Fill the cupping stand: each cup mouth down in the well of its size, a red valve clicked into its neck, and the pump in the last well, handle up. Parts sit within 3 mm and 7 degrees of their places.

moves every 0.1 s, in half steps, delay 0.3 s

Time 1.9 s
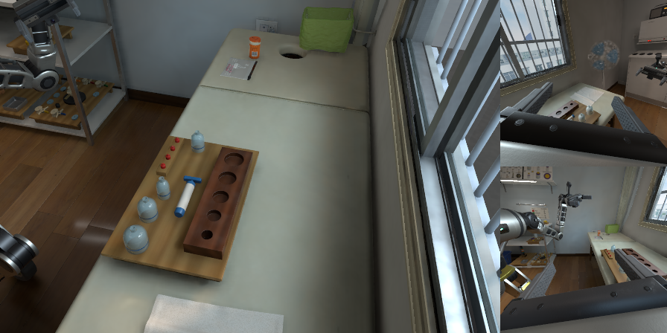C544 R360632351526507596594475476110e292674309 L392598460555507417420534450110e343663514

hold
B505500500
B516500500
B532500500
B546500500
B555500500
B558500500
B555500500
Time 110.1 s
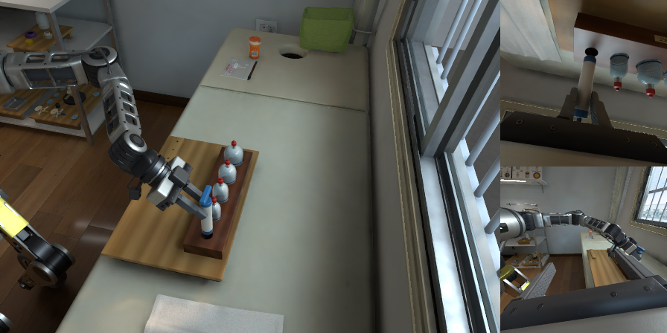C544 R392632344527507596594475475110e323674302 L483670387574564482524500597024e414626463

L498532499
L498526499
L500518500
L500510500
hold
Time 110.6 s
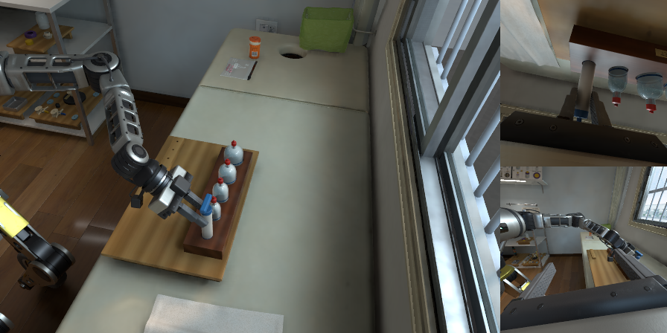C544 R392632344527507596594475475110e323674302 L483678387574564482524500597024e414629463

hold
L500504500499500502515
L500502500
hold
hold
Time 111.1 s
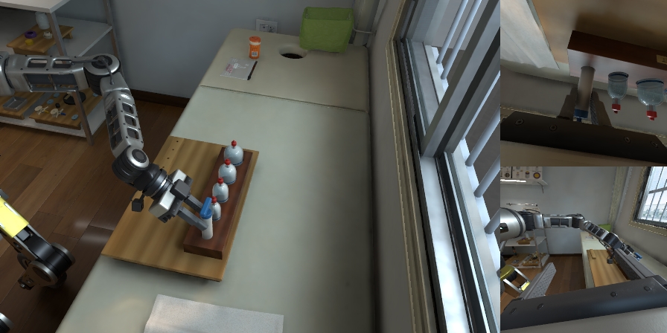C544 R392632344527507596594475475110e323674302 L483679388575564481524500597024e414630463

hold
hold
L486486503
L468472507
L447456513
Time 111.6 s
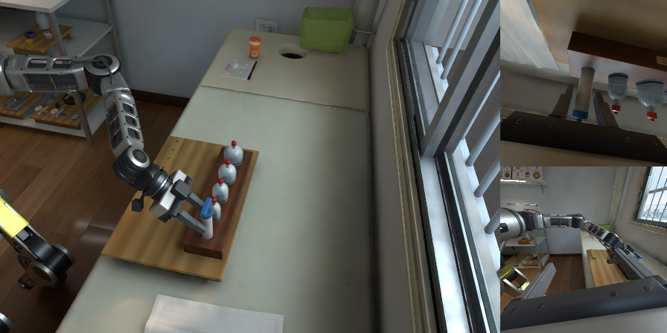C544 R392632344527507596594475475110e323674302 L483680387574565481524500597039e414630463

L432448518502500501514
L425444520
L425448520500500500514
L439462516
L457474512
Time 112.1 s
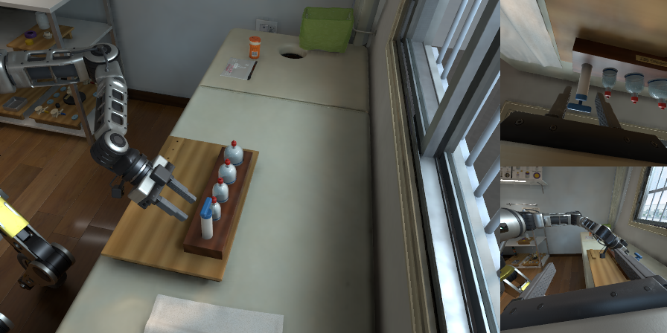C544 R392632344527507596594475475110e323674302 L469668391574564481524500597053e412624471

L479488505
hold
hold
L500500500
hold
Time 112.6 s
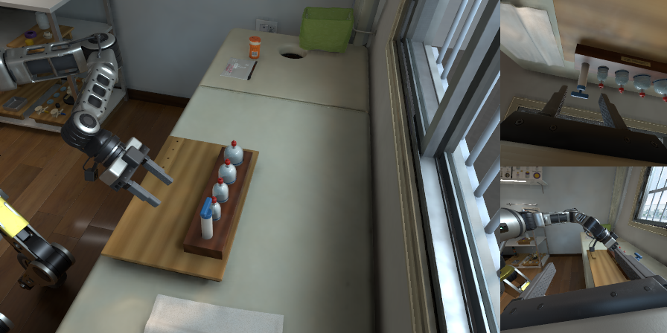C544 R392632344527507596594475475110e323674302 L459662394574564481524500597059e411622476

hold
hold
hold
hold
hold
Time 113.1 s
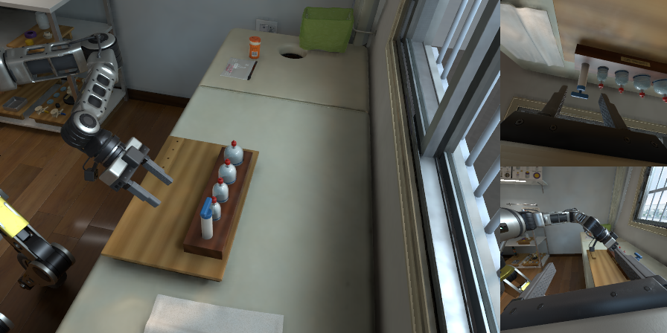C544 R392632344527507596594475475110e323674302 L459662394574564481524500597059e411622476

hold
hold
hold
hold
hold
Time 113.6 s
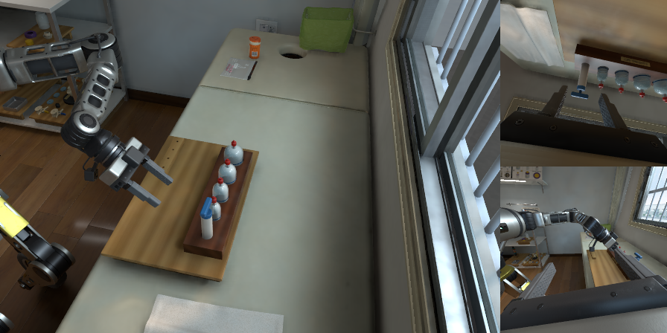C544 R392632344527507596594475475110e323674302 L459662394574564481524500597059e411622476

done
